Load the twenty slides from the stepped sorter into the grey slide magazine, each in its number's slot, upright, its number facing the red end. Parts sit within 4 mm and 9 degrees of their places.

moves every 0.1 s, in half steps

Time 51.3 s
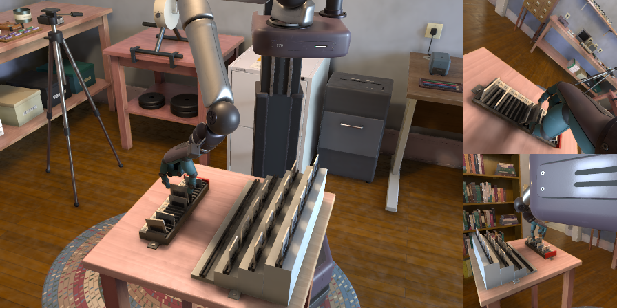C530 R470658481500600500406500534029t515516624i515577625m506544565r490541559l479541553e476547534

hold
Rt500508499i500492499r499501499
R502502501t501511499i501489499m500501499l500501499e497506503
R502504501r500501498l500501498e497506503
R502510501m500501498r500501498
R502512501i501489498
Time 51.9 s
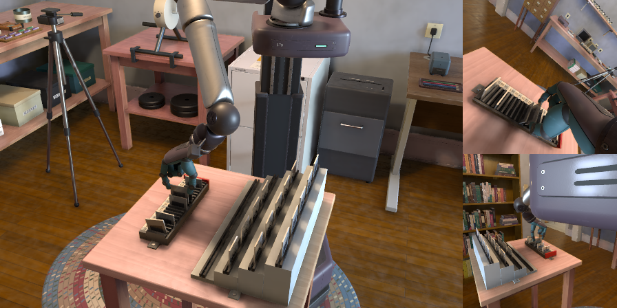C530 R470659481500600500406500534029t515517624i515576626m506545564r490542557l478542552e476548535

R502516501
R501516503t501511498
R501516503
R501514503
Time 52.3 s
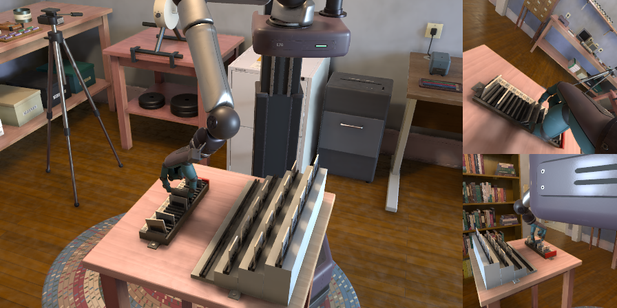C530 R470661481500600500406500534029t516517624i515576625m506545563r490543556l478542551e476550534

R502514501
R502514501
R502516501
R501514503
